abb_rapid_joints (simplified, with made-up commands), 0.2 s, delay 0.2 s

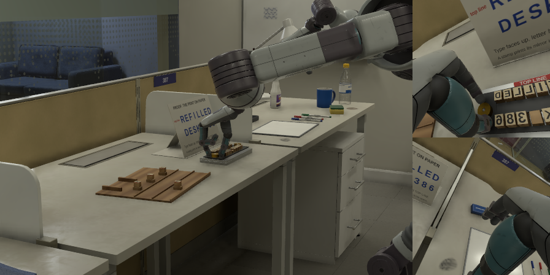R joints 77 55 -34 129 51 -97 51, 645 -249 288, 0 0 -100, 100 0 0, 119, tips 21 -14 152, 30 130 154, 6 130 155. L joints 98 52 -93 117 32 -85 102, 689 214 43, 2 0 -100, -88 -47 -2, 12, tips 21 -33 153, 23 -78 156, 8 -54 93. Torso joints 422. Base. Camera -602 2032 555, 58 -79 -20, -81 -59 0
T_ROB_R: MoveAbsJ [76.8,55.3,-34.5,129.1,51.5,-97.1,50.8], v10, fine, tool0;
T_ROB_R: g_MoveTo 119.0;
T_ROB_R: Set_thumb [21.3,-13.6,151.9];
T_ROB_R: Set_index [30.0,129.6,153.6];
T_ROB_R: Set_middle [5.7,130.3,154.5];
T_ROB_L: MoveAbsJ [98.3,51.6,-93.3,117.0,31.8,-84.6,101.6], v10, fine, tool0;
T_ROB_L: g_MoveTo 12.2;
T_ROB_L: Set_thumb [20.8,-33.4,153.3];
T_ROB_L: Set_index [23.3,-78.0,155.7];
T_ROB_L: Set_middle [8.4,-54.2,92.6];
Set_torso [421.8];
Set_base [0.0,0.0,0.0];

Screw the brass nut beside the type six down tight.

T_ROB_R: MoveAbsJ [77.0,55.1,-34.6,128.8,51.4,-97.2,50.7], v10, fine, tool0;
T_ROB_L: MoveAbsJ [97.7,51.3,-93.8,116.3,31.6,-84.0,101.6], v40, fine, tool0;
T_ROB_L: g_MoveTo 0.0;
T_ROB_L: Set_thumb [21.4,-35.6,153.9];
T_ROB_L: Set_index [24.3,-67.6,155.1];
T_ROB_L: Set_middle [8.9,-54.2,91.8];
Set_base [-0.2,0.0,0.0];
